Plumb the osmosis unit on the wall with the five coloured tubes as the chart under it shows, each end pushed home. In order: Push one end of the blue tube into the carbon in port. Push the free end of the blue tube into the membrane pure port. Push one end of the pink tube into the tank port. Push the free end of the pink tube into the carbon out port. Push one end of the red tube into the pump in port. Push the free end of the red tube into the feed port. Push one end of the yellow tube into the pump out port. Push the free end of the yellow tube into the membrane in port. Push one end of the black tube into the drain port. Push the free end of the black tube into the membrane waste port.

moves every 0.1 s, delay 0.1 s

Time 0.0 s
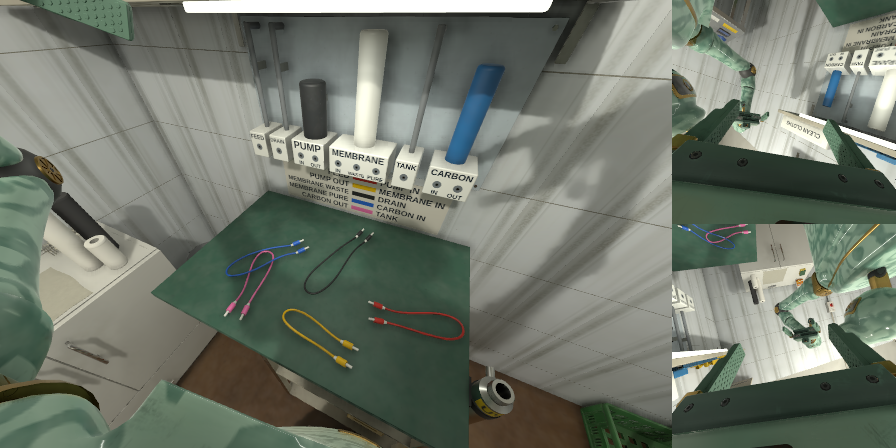C543 R547491285412547507489494401110e612535270 L469501286591538519477508597110e397540310 E516543

hold
B499497497
B497488491
B494477484
B491469477
B489464473
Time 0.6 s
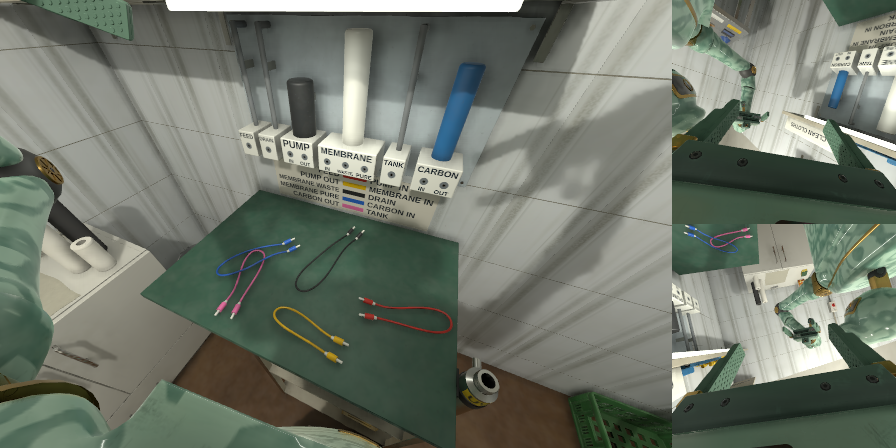C543 R547491286412547507489494401110e611535271 L469501286591537519477508597110e395540309 E516543

B489464473
B491467475
B493475481
B496485488
L497500501
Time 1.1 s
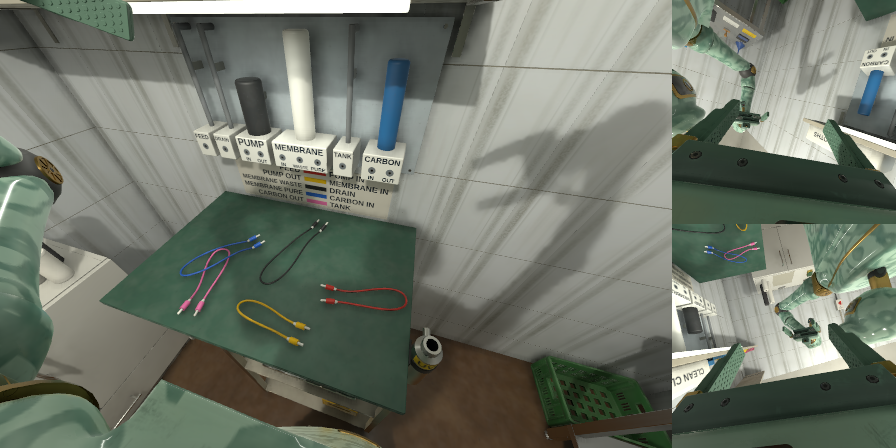C543 R547491285412547507489494401110e610535271 L469501286591538519477508597110e395540310 E516543

hold
hold
hold
R503499497
hold
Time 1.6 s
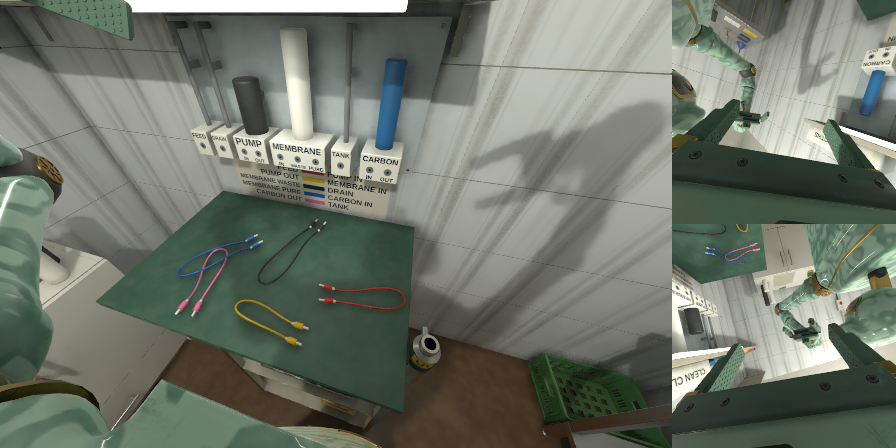C543 R547491286412547507489494401110e612535270 L469501286591537519477508597110e397540310 E516543

hold
hold
R500501500 L500501500
R501504499e506502495 L501504500e492505495
R501510500e510506492 L501510500e486510490
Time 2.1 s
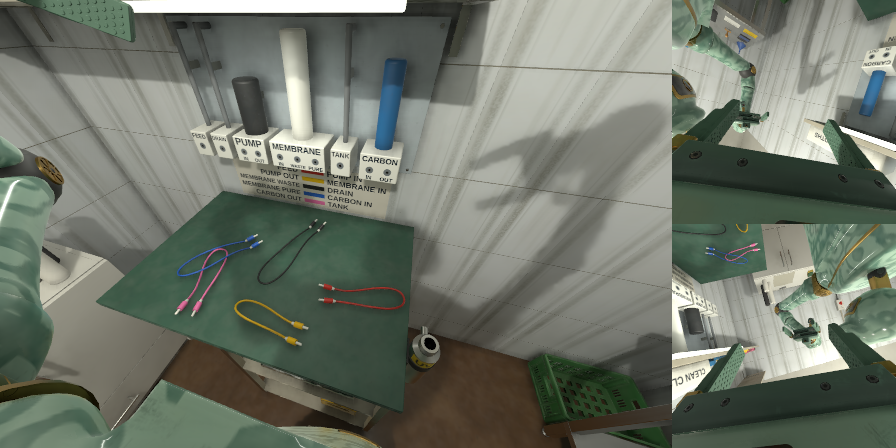C543 R547491285412547507489494401110e612535270 L469501286591537519477508597110e397540310 E516543

R500515501e510511493 L499515500e485514490
R499520500e510517494 L499520500e487519491
R500525500e510521495 L500525501e488523492
R501525500e509521496 L501525501e490523493
R501522500e506520499 L501523500499500500500e493521496
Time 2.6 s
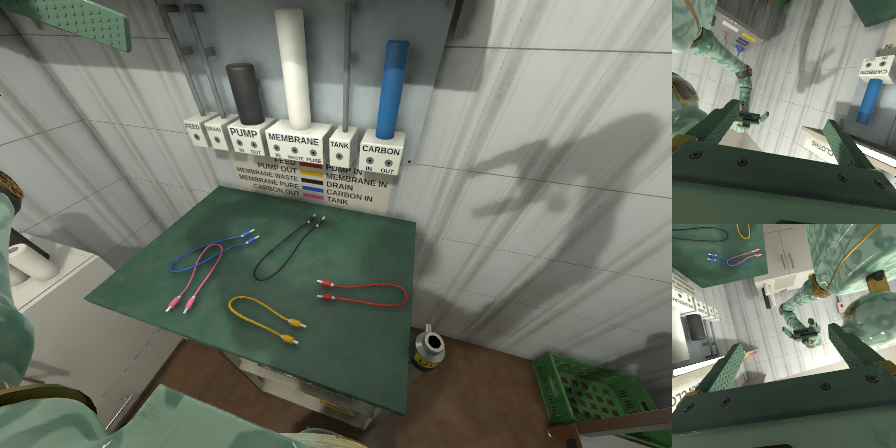C543 R547493284412547507489494401110e617533264 L469502285591537519477508597110e389540303 E516543

R500519500e504518501 L500519499e494518497
R499520500e505518500 L499520500e495518497
R500520500e505519501 L499520500e496519498
R500520500e504519502 L500520500e496518498
R500520500e504519502 L500520500e496518499
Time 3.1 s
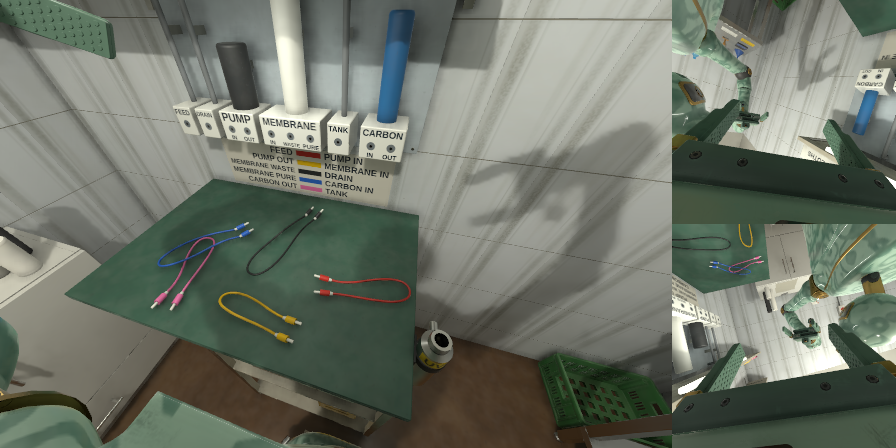C543 R546493281412547507489494401110e619533260 L468502282591537519476509597110e384539297 E516543

R500521499e504520502 L500521500e496518499
R500522499e504520502 L500522499e496519499
R500521500e504520502 L500522499e496519499
R500520499e504519503 L500520500e496518498
R500521499e504519503 L500520499e496518498
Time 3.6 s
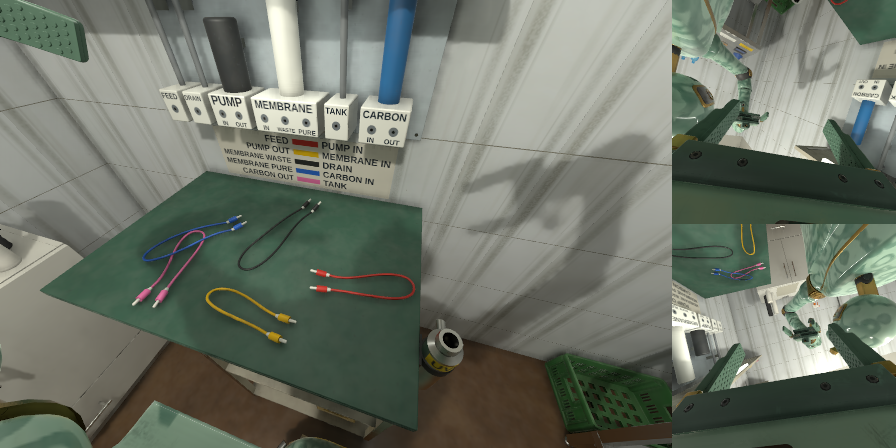C543 R544493276412547507489494401110e620532257 L467502277591537519476509597110e381538292 E516543

R500519499e504518503 L500519499e496517498
R499517498e504516503 L500518499e496516498
R499514498e503514504 L499515498e497513499
R499510498 L499510498e497509497
R500504498 L499504498e496504494
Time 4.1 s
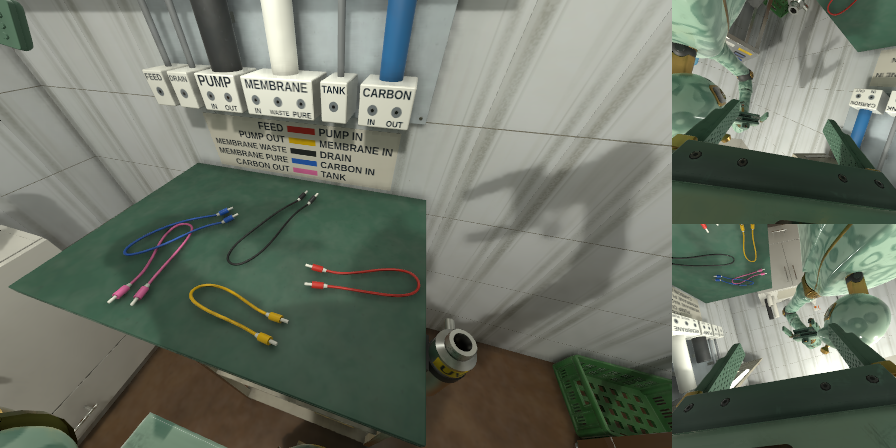C543 R543490271412547507489494401110e621529253 L465500272591537519476509597110e377535286 E516543

R500500497 Le497501495
hold
R500501500 L501500500
hold
hold
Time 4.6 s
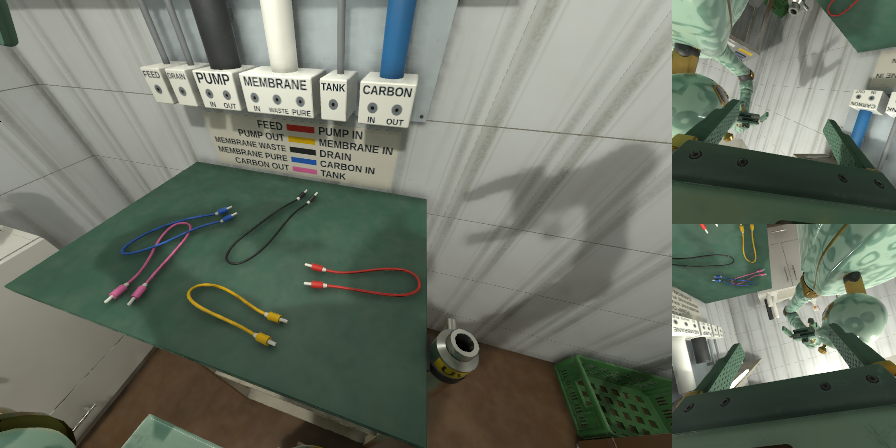C543 R543490270412546507489494401110e621530254 L465500271591537519477509597110e376536284 E516543

hold
L501500497499502500500
L503500494497504500500e500500501
L505500491495505499500
L505499487493506498500e501500501
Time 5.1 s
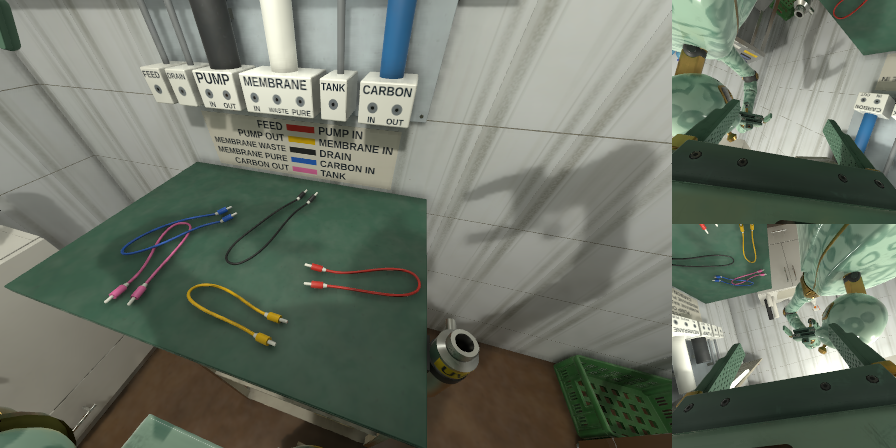C543 R543490270412546507489494401110e621530254 L466500269592538514480512597110e376536285 E516543

L506498483491508498500e500500501
L507496481489510497500e503499503
L507494477486512497500e503500505
L506492475483513497500e502501504
L505488473480513496500e502501504
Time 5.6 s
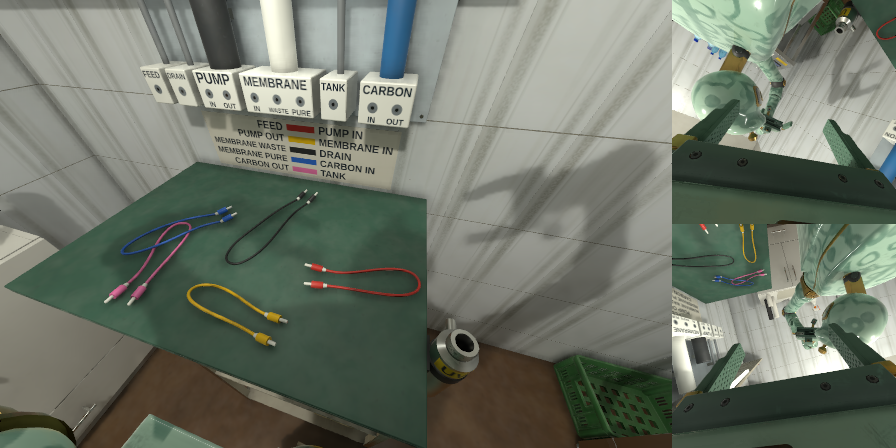C543 R543490270412546507489494401110e621530254 L469498259594534489499533594110e377535286 E516543

L503484472477514496500e502501504
L501480473474515496500e503502505
L500474475470515496500e504501506
Re502498497 L498469479467515497500e505501506
L496464484464515498500e504501506
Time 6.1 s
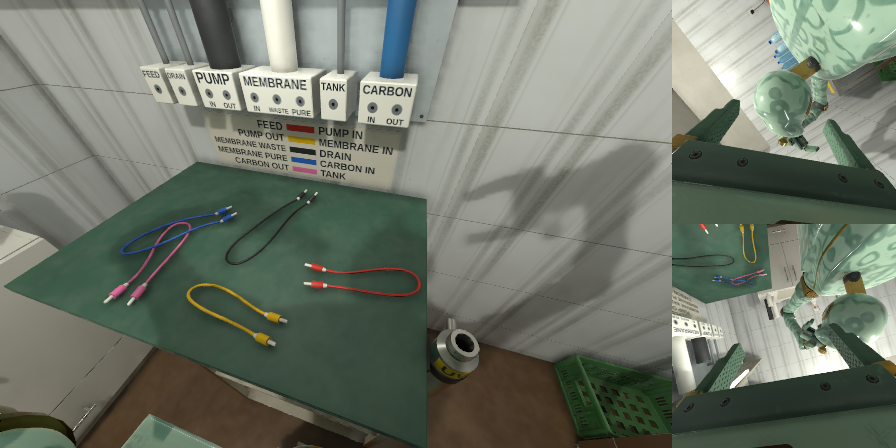C543 R543490270412547507489494401110e621530254 L470487245587512452525573563110e379535289 E516543

L496459492461514499500e504502507
L497456502458514500500e505502508
L499456513455513502500e505503508
L502458524453511504500e505503507
L507461535450511506500e505501506
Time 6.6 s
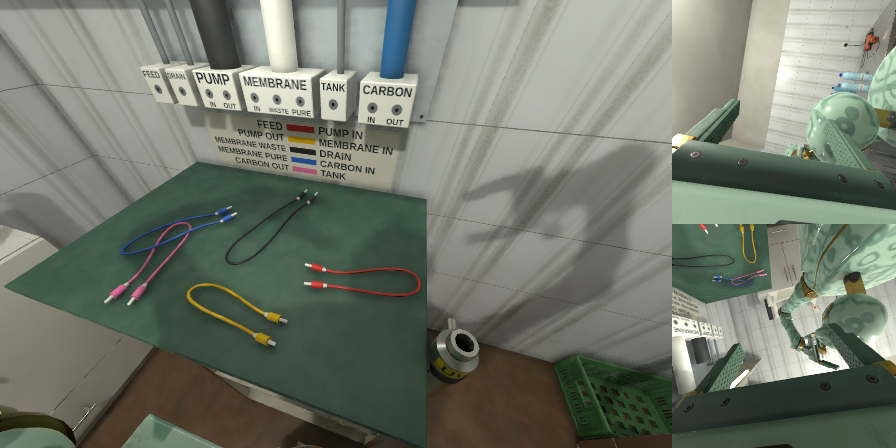C543 R543490270412546507489494401110e622530253 L469464246572467439531594485110e381536292 E516543

L512468545449510509500
L519479555448508512500
L525491563447506514500
L529505566448504515500
L532520569449500517500e506501506
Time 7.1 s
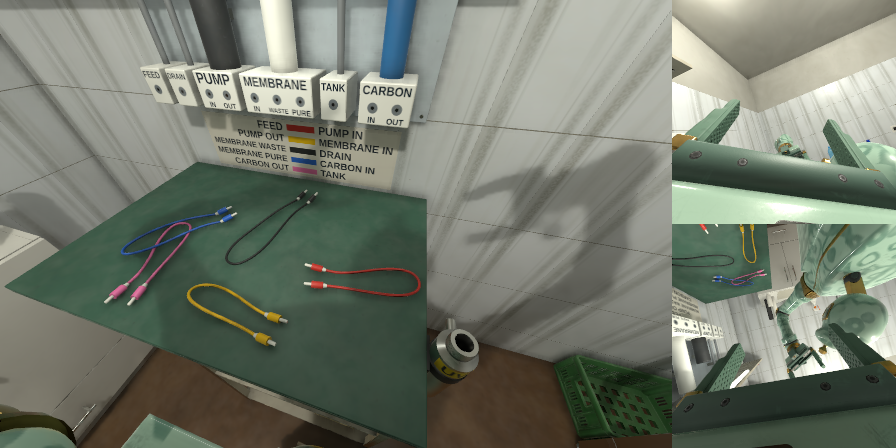C543 R543490270412546507489494401110e622530253 L478453275576438478506541409110e384536296 E516543

L532535570452495520500e504501505
L527548567458490523500e501500502
L516555559466486524500e498498498
L505558551472484525500e496497496
L495558544477484526500e495495494
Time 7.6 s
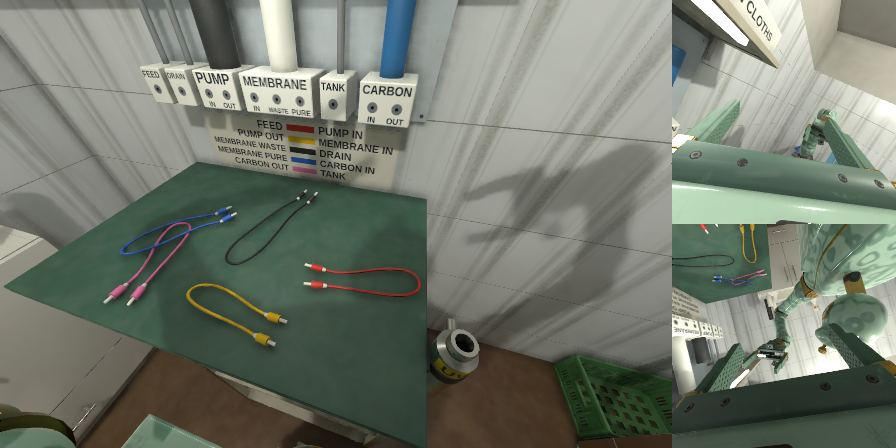C543 R543490270412546507489494401110e622529253 L492476311592475530521467408110e386536297 E516543

L487557537482484526500e495496494
L480555530485486527500e495497495
L476551523487488526500e497496496
L472547517489490526500e497496496
L470542512491492525500e498497497
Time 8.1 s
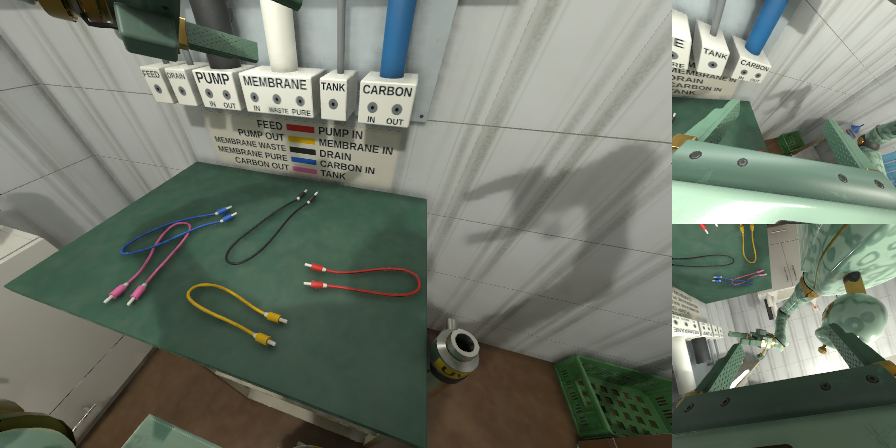C543 R543490270412546507489494401110e622529253 L483506328579532552561462430110e383534294 E516543

L469537507492494523500
L469533504492495522500
L470528502493497520500
L471523500494498518500
L474518499495499517500e500499500
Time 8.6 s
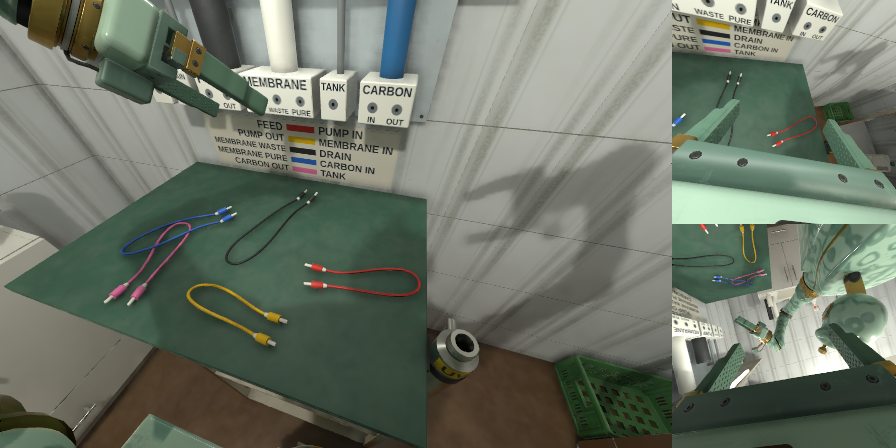C543 R543490270412546507489494401110e622530253 L466525331555567550578481440110e381533291 E516543

L477515499496500515500e501500501
L480512499497500512500e500501500
L483509498497500510500e498499499
L486507498498501509500e499498499
L489505499498501507500
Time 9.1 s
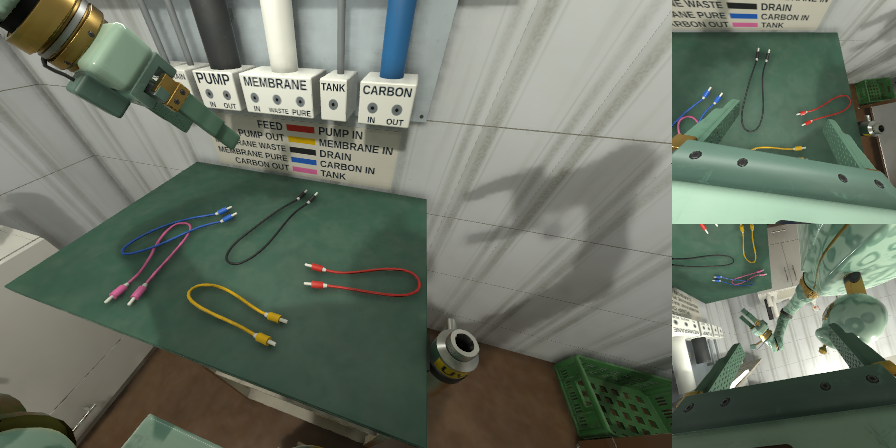C543 R543490270412546507489494401110e622530253 L455533331537581545581496441110e380533290 E516543

L493503499499500504500
L496501499500500502500
hold
hold
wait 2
R499498498
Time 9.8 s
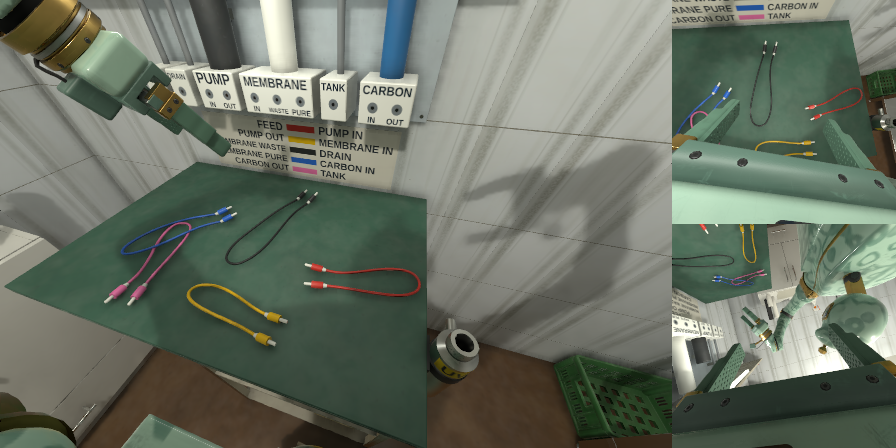C543 R543490270412546507489494401110e622530253 L452534330532584544580500440110e380533290 E516543

R497496496499499502500
R495494495499498504500e501501499
R494491493498497506500e503498495
R494488490496497508500e503501496
R493485488495496510500e503501496
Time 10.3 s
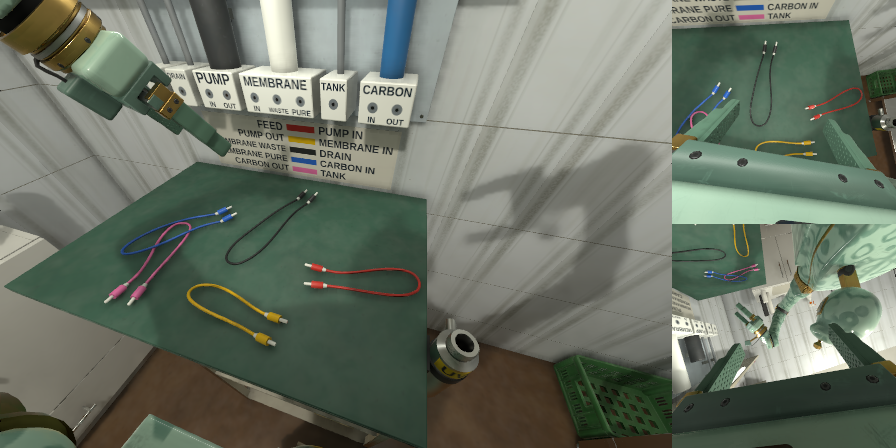C543 R541488268409542504492491401110e622529252 L452534330532584544580500440110e380533290 E516543

R492481487494496512500e504500494
R492477486491496514500e504500494
R493474485489495515500e504501494
R494470485487495517500e504501494
R497466486484495519500e505503493
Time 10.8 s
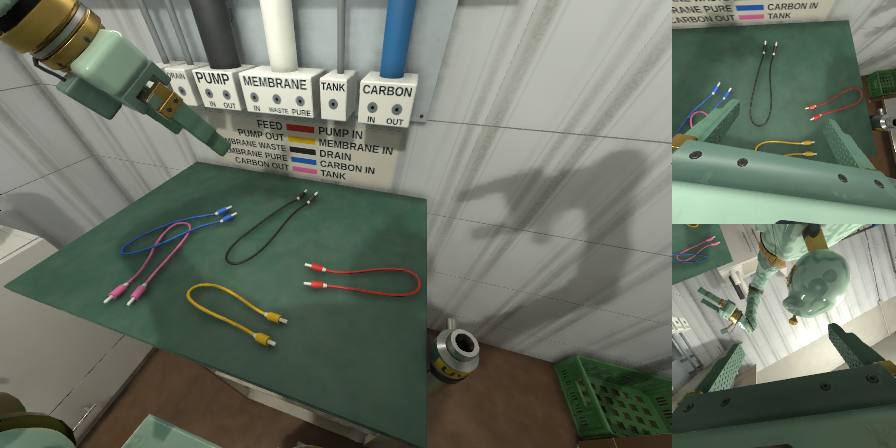C543 R537476261402519492503476403110e624529249 L452534330532584544580500440110e380533290 E516543

R501461488481494521500e505502492
R504458492478495522500e505502492
R508457497475495523500e506502490
R514456505472495524500e506501489
R519456514468496525500e505501490
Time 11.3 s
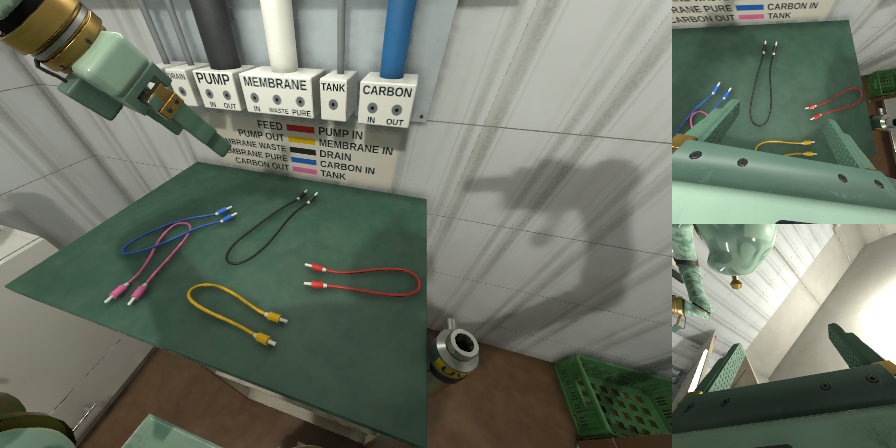C543 R538455256405474484527447420110e626529245 L452534330532584544580500440110e380533290 E516543

R523459523464496525500e505503491
R527466533462497525500e505502490
R529477543460498524500e506503488
R531488552457498524500e506502488
R531501556456499523500
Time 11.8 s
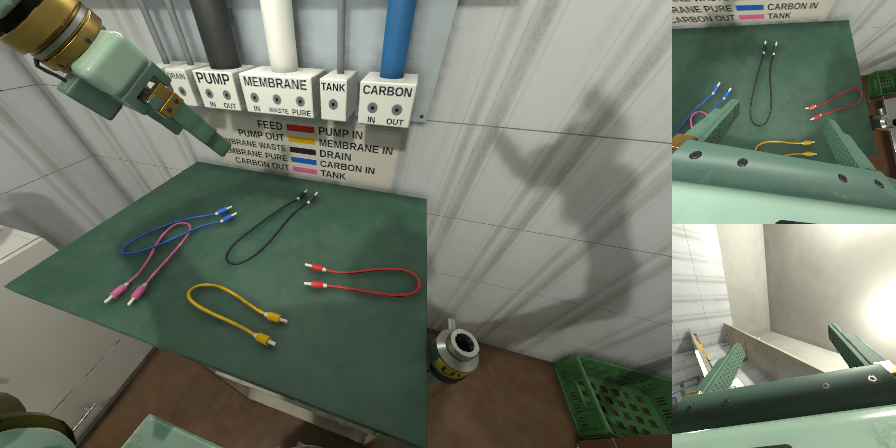C543 R552436272428432514562428469110e629530239 L452534330532584544580500440110e380533290 E516543

R531516560454500522500
R530531559454502521500e505503488
R527546554454503519500e504501488
R525557547454504516500e504500487
R524565538455506514500e504500487 L500500500
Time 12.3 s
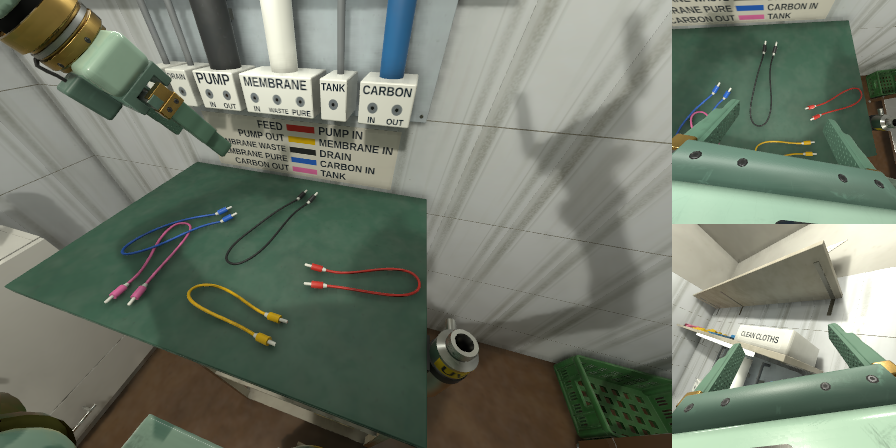C543 R568448304456445572588457521110e632530232 L452534330532584544580500440110e380533290 E516543

R523569525458507511500e504502487
R522571513460508508500e503500487
R521569503463509505500e503501488
R520567494465509503500e503500487
R518563487467508501500e502499489
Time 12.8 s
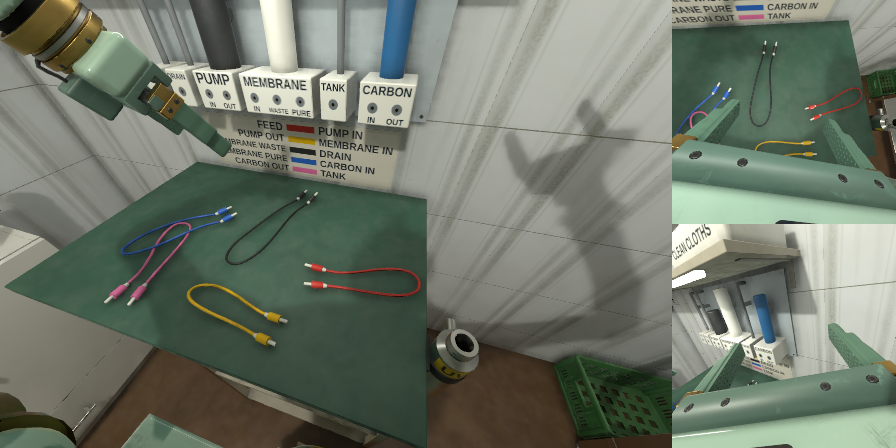C543 R581487315475507597597497526110e634532225 L452534331532584544580500440110e380533290 E516543

R517557481470507499500e502501490
R516550477472506498500e502500491
R514544475475505498500e501500492
R513538474478504497500e501501493
R512532475480503496500e502501493
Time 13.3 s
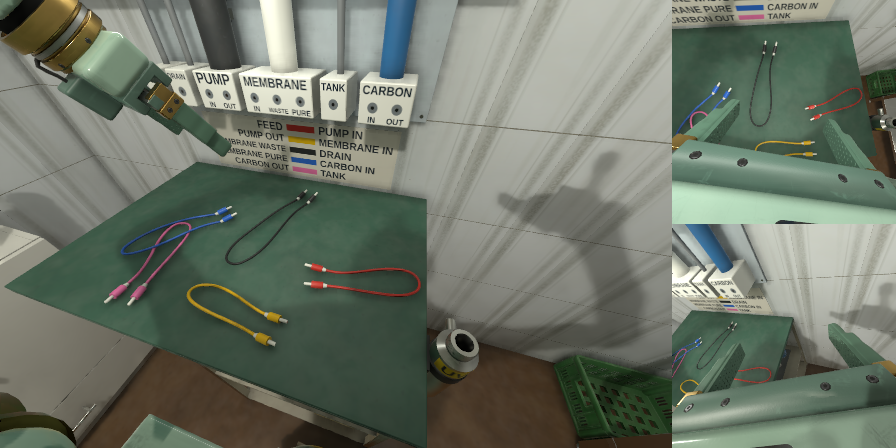C543 R590517304487557581599507511110e635533218 L452534331532584544580500440110e380533290 E516543

R511526476483502496500e501500494
R510522478485501496500e500500495
R508517482488501496500e500500498
R507513485490501497500
R505509488493500498500
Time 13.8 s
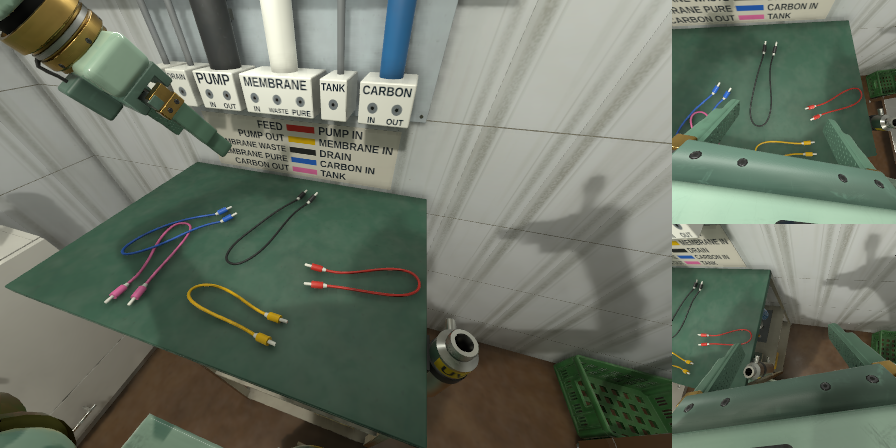C543 R596531291494579561600502506110e636533214 L452534331532584544580500440110e380533290 E516543

R504506491495500498500
R502503495
R500501498
R500500499499500500500
hold
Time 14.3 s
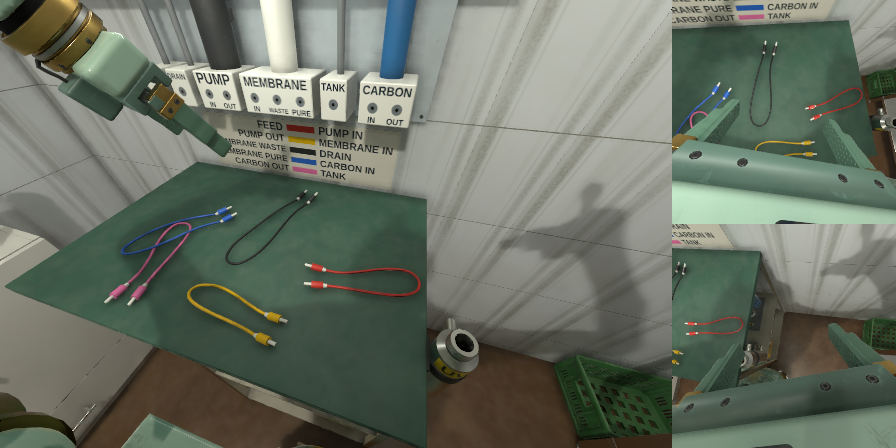C543 R598534287497584555600500506110e636533212 L452534331532584544580500440110e380533290 E516543

hold
E499500
E487492
E463477
E442463
E437461
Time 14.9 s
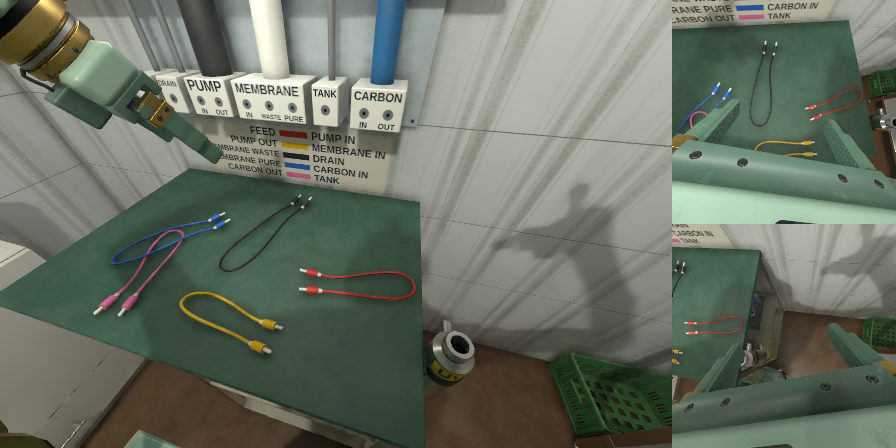C541 R595535292494584554599500511110e636534220 L447535327530584546583500445110e377533283 E513541

E454472
hold
hold
hold
hold
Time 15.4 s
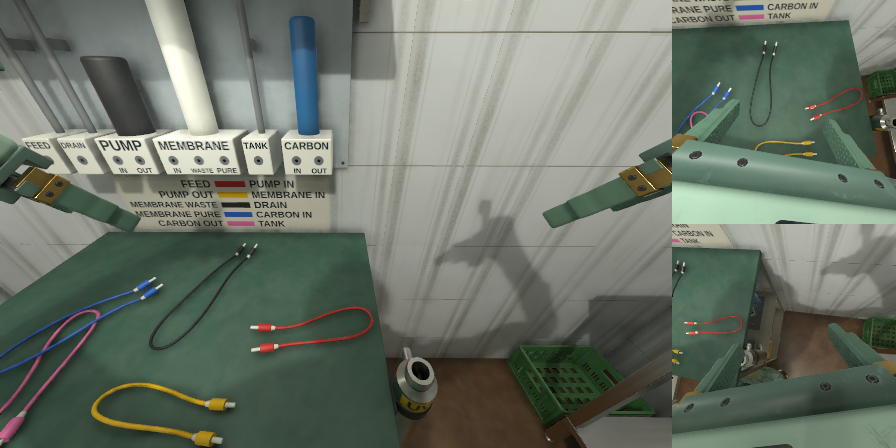C533 R578538310482584551594500533110e635537250 L426538312519584551594500465110e368537252 E500533

hold
hold
L494509504500502499494
L487519510501504499483
L480528514502506498500
L476534517503508498489
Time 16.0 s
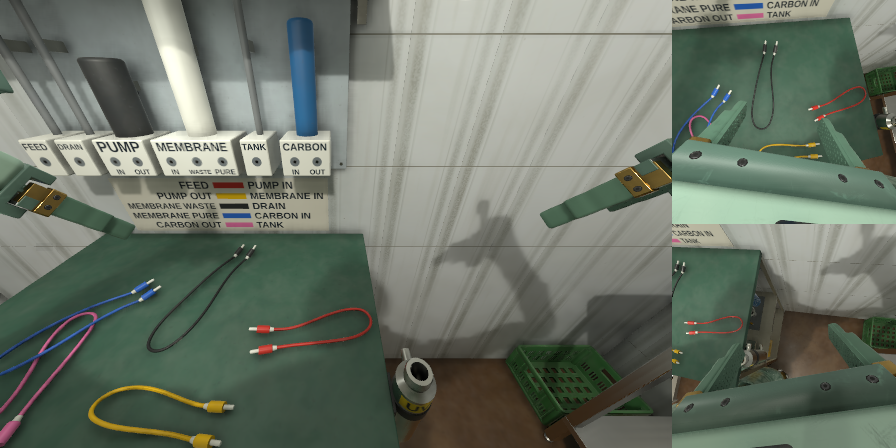C533 R578538311481584551594500534110e635537250 L422544315522583551592499461093e366540249 E500533

L474536518504508498500
L474537519504508498489
L473538519503508498500
L473538519503508498489
L473539519504508497500
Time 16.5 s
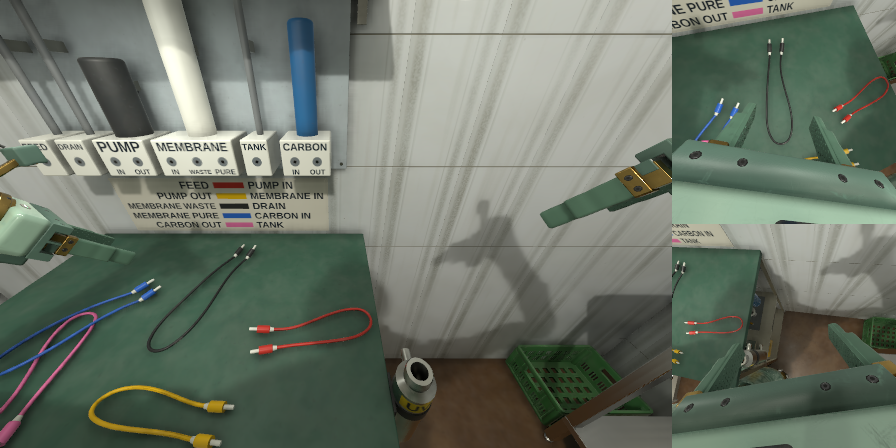C533 R578538311481584551594500534110e635537250 L407565325533579552585499447060e363544234 E500533

L473538519504508497489
L473538520503508498500
L474537519503508498490
L475537518503508498500
L477534517503507498495
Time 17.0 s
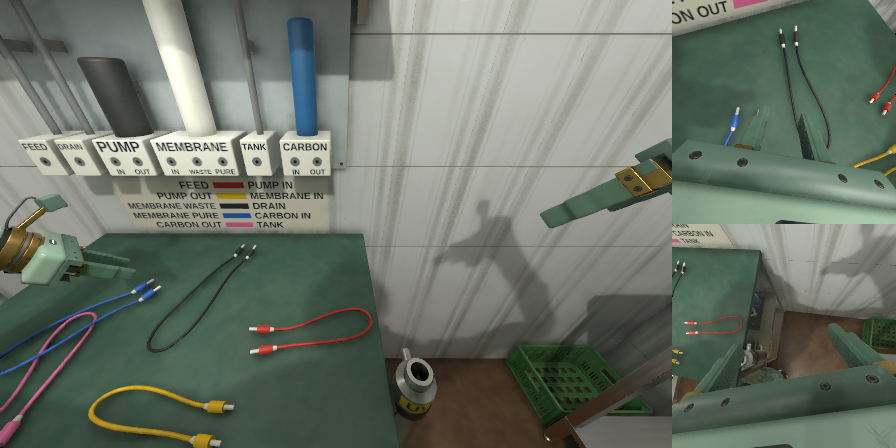C533 R578538311481584551594500534110e635537250 L392586336545574550575499434039e363547235 E500533

L482526514503505498500
L487518510502503499500
L494509504
hold
L501499500500500500500
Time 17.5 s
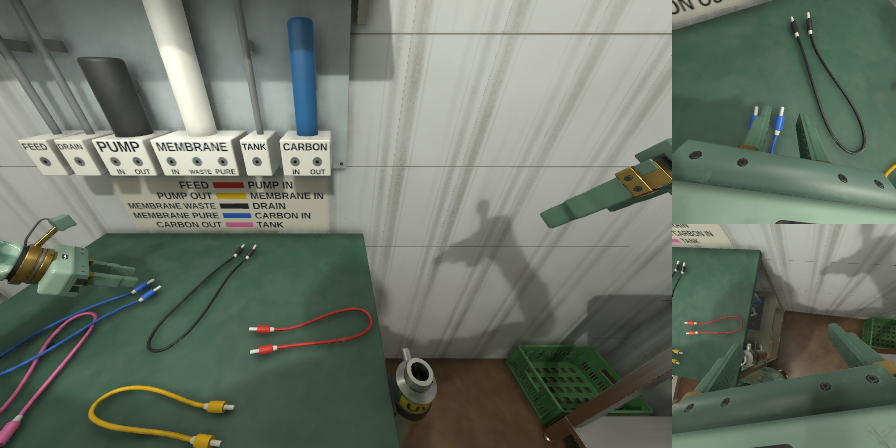C533 R578538311482584551594500534110e635537250 L385597342550572549570500429034e364553243 E500533

L500499500
hold
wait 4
L501499499
hold
L500499500
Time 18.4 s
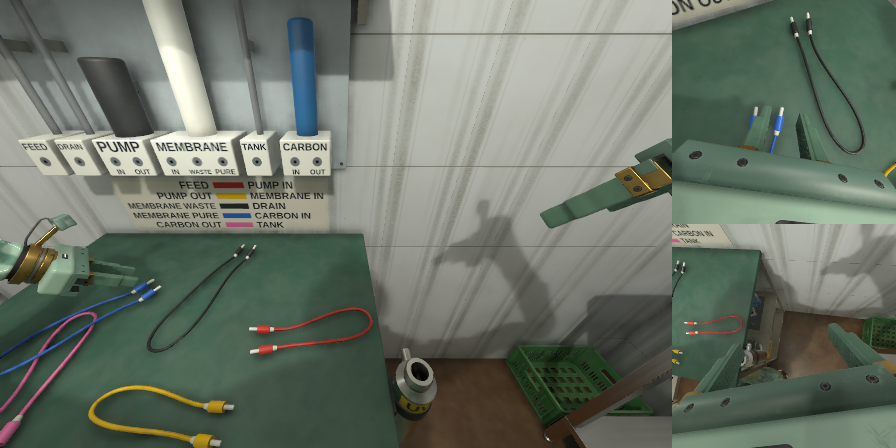C533 R578538311482584551594500534110e635537250 L385597342550572549570499429034e364553243 E500533

hold
L500506500501501500500
L500518500502501499500
L500527500502501498500
L500530501502501498500
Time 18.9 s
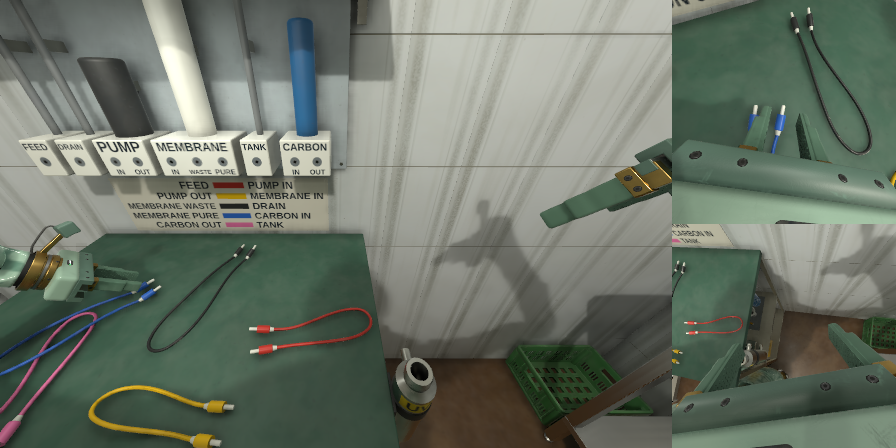C533 R578538311482584551594500534110e635537250 L385602342551570550570500428034e365554243 E500533

L501527501501501499500
L502521501
L501513501
L501505500
hold
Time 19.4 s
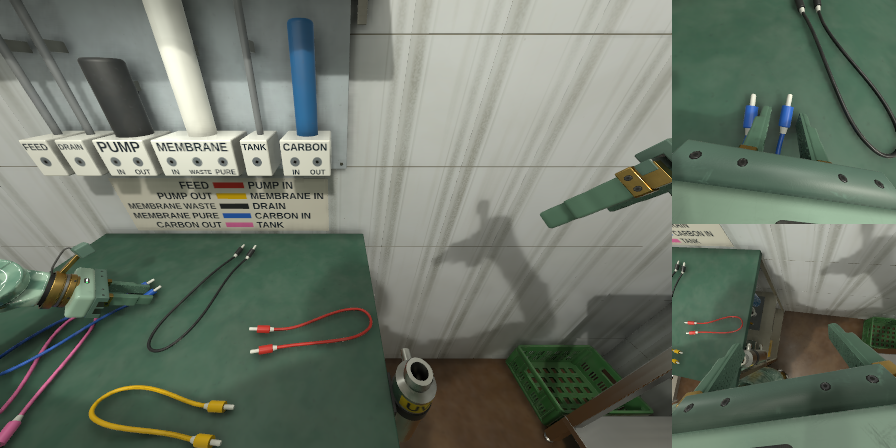C533 R578538311481584551594500534110e635537250 L385613343553569550569500427034e366559246 E500533

hold
hold
L500503499499500500466
hold
L502503499
hold
